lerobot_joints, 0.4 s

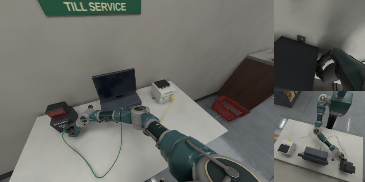R joints 58 0 -84 60 -96 36 -21, 567 296 49, 28 95 -11, -19 -6 -98, 3, tips 11 38 123, 22 54 126, 8 57 126, -10 43 56, -22 42 51. Torso joints 760. Base. Camera 132 -33 648, 68 -28 -68, -38 -92 0
{"j1.pos": 58.3, "j2.pos": 0.1, "j3.pos": -84.0, "j4.pos": 60.5, "j5.pos": -95.8, "j6.pos": 36.4, "j7.pos": -21.5, "grip.pos": 3, "thumb_x.pos": 10.7, "thumb_y.pos": 37.8, "thumb_z.pos": 123.2, "index_x.pos": 22.2, "index_y.pos": 54.0, "index_z.pos": 125.7, "middle_x.pos": 7.6, "middle_y.pos": 57.3, "middle_z.pos": 125.7, "ring_x.pos": -9.9, "ring_y.pos": 43.1, "ring_z.pos": 55.7, "little_x.pos": -21.8, "little_y.pos": 41.6, "little_z.pos": 50.8, "t1.pos": 760.5, "forward.pos": 0.0, "left.pos": 0.0, "turn_left.pos": 0.0}

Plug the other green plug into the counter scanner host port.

{"j1.pos": 58.6, "j2.pos": 0.0, "j3.pos": -83.9, "j4.pos": 60.3, "j5.pos": -95.5, "j6.pos": 36.8, "j7.pos": -21.7, "grip.pos": 5, "thumb_x.pos": 10.7, "thumb_y.pos": 36.7, "thumb_z.pos": 123.2, "index_x.pos": 22.5, "index_y.pos": 55.9, "index_z.pos": 125.7, "middle_x.pos": 7.6, "middle_y.pos": 58.7, "middle_z.pos": 125.8, "ring_x.pos": -9.9, "ring_y.pos": 43.2, "ring_z.pos": 55.4, "little_x.pos": -21.4, "little_y.pos": 41.7, "little_z.pos": 50.9, "t1.pos": 760.4, "forward.pos": -0.2, "left.pos": -0.1, "turn_left.pos": 0.0}
